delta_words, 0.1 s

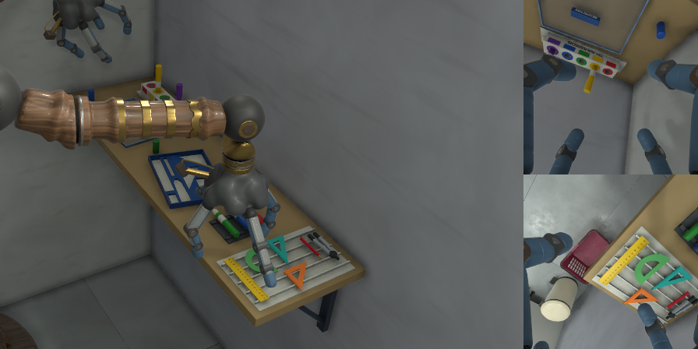R 37 875 1018, 3 100 2, 86 -3 50, 124, tips 0 -74 179, 146 0 157, 0 69 179, -146 0 157. L -342 787 1683, 42 83 36, -85 50 -15, 121, tips 0 72 179, 69 0 179, 0 -69 179, -69 0 179. Camera 1770, 6 57 82, 99 -11 0

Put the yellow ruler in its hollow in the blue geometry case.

R right 4 down 7 away 6 tipnear 1 ccw 4 tipleft 1 close 7t500502499i499500500m500496499r501500500 L left 7 down 7 away 7 tipaway 2 tipright 1 close 12t500494499i486500498m500514498r514500498
